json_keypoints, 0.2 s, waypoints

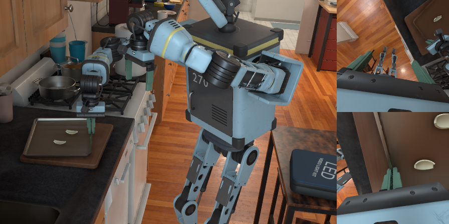R 504 -241 37, 0 0 -100, 86 -51 0, 4. L 455 15 333, 0 0 -100, 0 -100 0, 110. Camera 1245 1122 876, -58 -69 -43, -78 62 6
{"right": {"points": [503.8, -240.7, 156.9, 493.5, -234.7, 36.9, 513.8, -246.8, 36.9]}, "left": {"points": [455.2, 15.3, 453.2, 455.5, -49.8, 333.3, 455.4, 80.2, 333.1]}}

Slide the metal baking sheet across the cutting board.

{"right": {"points": [500.8, -236.7, 157.8, 492.0, -231.5, 37.8, 509.2, -241.8, 37.8]}, "left": {"points": [454.6, 14.8, 452.8, 454.8, -50.2, 332.8, 454.5, 79.8, 332.8]}}
